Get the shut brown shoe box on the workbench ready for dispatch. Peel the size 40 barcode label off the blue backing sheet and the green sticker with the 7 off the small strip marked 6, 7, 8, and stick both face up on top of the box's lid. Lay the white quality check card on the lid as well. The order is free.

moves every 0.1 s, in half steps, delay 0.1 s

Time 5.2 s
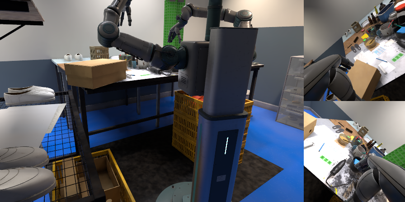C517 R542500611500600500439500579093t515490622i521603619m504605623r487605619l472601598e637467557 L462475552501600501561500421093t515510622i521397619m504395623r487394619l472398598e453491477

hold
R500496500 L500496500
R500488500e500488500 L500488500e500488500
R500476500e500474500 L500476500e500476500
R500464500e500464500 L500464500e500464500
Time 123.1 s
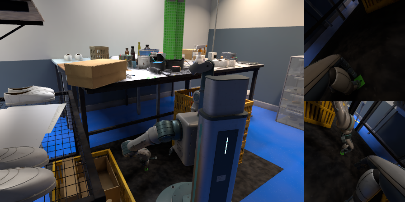C517 R555722579500600500414499552093t515490622i524603619m506605623r492532578l482532570e588590566 L494759593501600494507494400000t515462624i515435622m506463587r492468578l482468570e470657506

Li500502500
Li501504499
Li501505499
Li500502499
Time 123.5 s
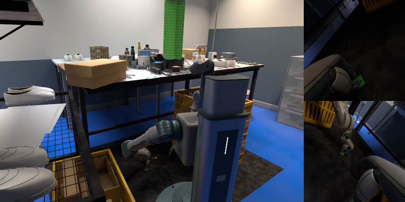C517 R555722579500600500414499552093t515490622i524603619m506605623r492532578l482532570e588590566 L494759593501600494507494400000t515462624i516439622m506463587r492468578l482468570e470657506

Li499497500
Li499496501
Li499496501
hold
Li500502500
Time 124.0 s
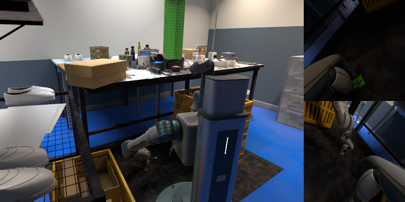C517 R555722579500600500414499552093t515490622i524603619m506605623r492532578l482532570e588590566 L494759593501600494507494400000t515462624i515434623m506463587r492468578l482468570e470657506

Li501504499
Li501505499
Li500502499
Li499497500
Li499496501
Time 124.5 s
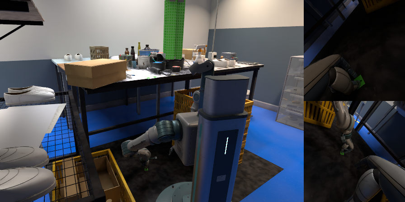C517 R555722579500600500414499552093t515490622i524603619m506605623r492532578l482532570e588590566 L494759593501600494507494400000t515462624i516439622m506463587r492468578l482468570e470657506

Li499496501
hold
Li500502500
Li501504499
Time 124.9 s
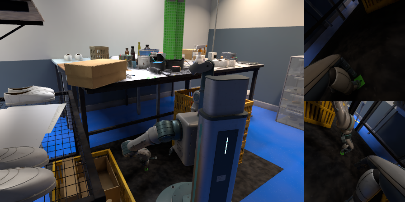C517 R555722579500600500414499552093t515490622i524603619m506605623r492532578l482532570e588590566 L494759593501600494507494400000t515462624i515434623m506463587r492468578l482468570e470657506

Li501505499
Li500502499
Li499497500
Li499496501
Li499496501
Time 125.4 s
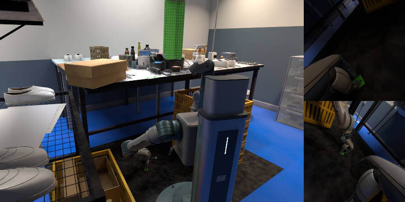C517 R555722579500600500414499552093t515490622i524603619m506605623r492532578l482532570e588590566 L494759593501600494507494400000t515462624i516438622m506463587r492468578l482468570e470657506

hold
Li500502500
Li501505499
hold
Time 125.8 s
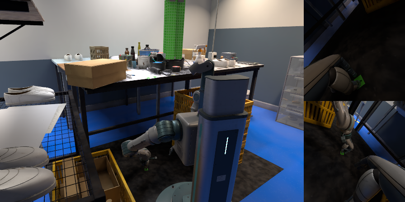C517 R555722579500600500414499552093t515490622i524603619m506605623r492532578l482532570e588590566 L494759593501600494507494400000t515462624i515435623m506463587r492468578l482468570e470657506

hold
Li499498500
Li499496501
hold
hold
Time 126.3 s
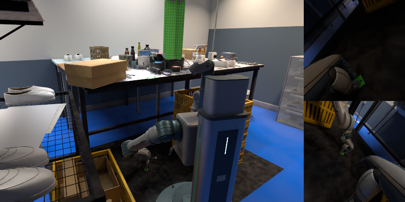C517 R555722579500600500414499552093t515490622i524603619m506605623r492532578l482532570e588590566 L494759593501600494507494400000t515462624i516437622m506463587r492468578l482468570e470657506

Li500502500
Li501504499
Li501505499
hold
Li499497500
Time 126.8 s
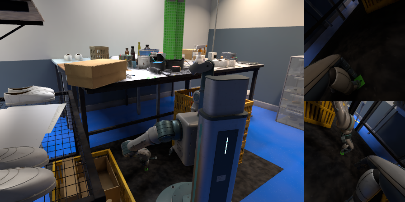C517 R555722579500600500414499552093t515490622i524603619m506605623r492532578l482532570e588590566 L494759593501600494507494400000t515462624i516440622m506463587r492468578l482468570e470657506

Li499496501
Li499496501
hold
Lt500507498i500501500
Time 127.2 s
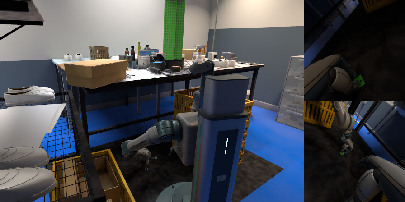C517 R555722579500600500414499552093t515490622i524603619m506605623r492532578l482532570e588590566 L494759593501600494507494400000t515462624i515436623m506463587r492468578l482468570e470657506

L500502500t500509497
L500500497503500500500t500510497
L502496494510500500500t500505499
L501494491513500502500t500500501
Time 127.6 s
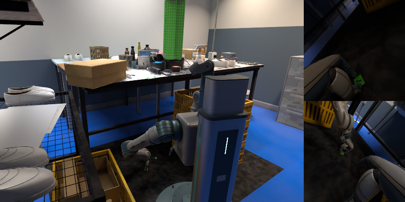C517 R555722579500600500414500552093t515490622i524603619m506605623r492532578l482532570e588590566 L494759592501600497507497400005t515470621i516437622m507464587r492468578l482468570e469658505

L501498491t500498501
L499502494503500500500
hold
L498502499
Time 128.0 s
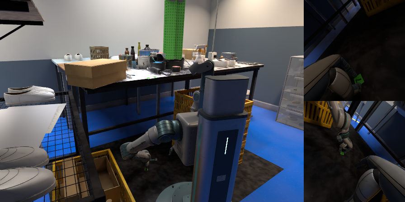C517 R555722579500600500414500552093t515490622i524603619m506605623r492532578l482532570e588590566 L494759591501600500507500400004t515469622i516437622m507464587r492468578l482468570e469659502

hold
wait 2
L502504501
L500506503
L500506503
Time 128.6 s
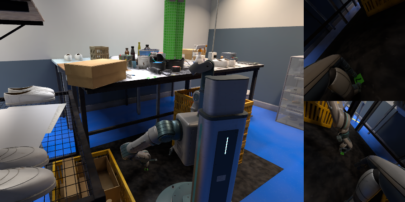C517 R555722579500600500414500552093t515490622i524603619m506605623r492532578l482532570e588590566 L494760591501600500507500400004t515469622i516437622m507464587r492468578l482468570e469659502

L499506504t500499500
L499504504
L499502504t500497500
Lt501496500
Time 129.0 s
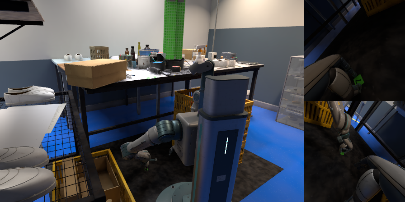C517 R555722579500600500414500552093t515490622i524603619m506605623r492532578l482532570e588590566 L494759592501600500507500400006t515471622i516437622m507464587r492468578l482468570e469659503

L499502502t501495500
Lt501494499
L499502502t501493499
hold
Lt501494499
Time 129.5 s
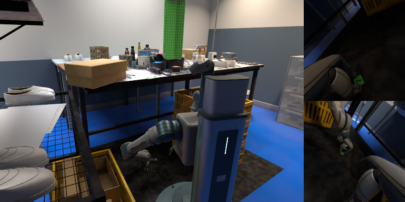C517 R555722579500600500414500552093t515490622i524603619m506605623r492532578l482532570e588590566 L494759592501600500506500400004t515469623i516437622m507464587r492468578l482468570e469659503

hold
Lt500497499
L500500503t500499499
hold
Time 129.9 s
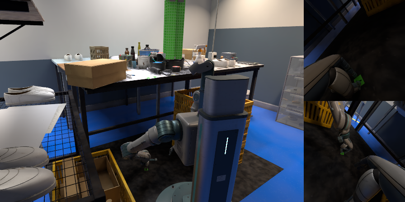C517 R555722579500600500414500552093t515490622i524603619m506605623r492532578l482532570e588590566 L494759592501600500507500400000t516464622i516437622m507464587r492468578l482468570e469659503

L499500502t499502500
Lt499503501
Lt499503501
Lt500503501
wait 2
L500502500t500502500
L500502503t500502500
Lt500502500
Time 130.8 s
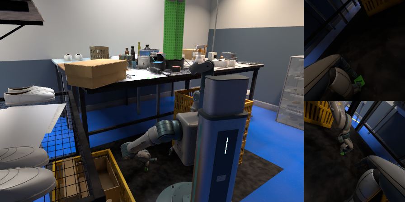C517 R555722579500600500414500552093t515490622i524603619m506605623r492532578l482532570e588590566 L494759593501600500507500400003t515468622i516437622m507464587r492468578l482468570e470659504

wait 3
L500502503
hold
hold
Lt500499500
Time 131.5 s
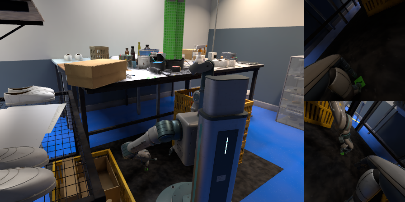C517 R555722579500600500414500552093t515490622i524603619m506605623r492532578l482532570e588590566 L494759593501600500507500400005t515470622i516437622m507464587r492468578l482468570e470659504

hold
Lt500498500
hold
L500500500
L500494500497500500500t501497500
L499488502490500500500
L499488502481500499500t500499500
L497494500474500499500t500501500
